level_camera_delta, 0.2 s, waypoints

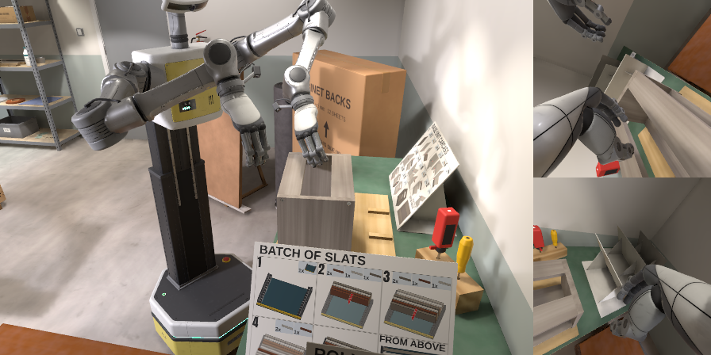R -41 359 832, 3 99 11, 44 9 -89, 39, tips 14 23 134, 25 79 136, 7 79 135, -12 79 131. L 129 444 992, 42 90 -9, 19 1 98, 40, tips 14 -23 134, 25 -78 135, 6 -79 136, -11 -79 132. Base. Camera 1509, -1 45 89, 100 3 0

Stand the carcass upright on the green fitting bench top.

R547517506497524494500t500500500r500500500 L507494554504499513499t500501500i500500500m500500500 B500500500
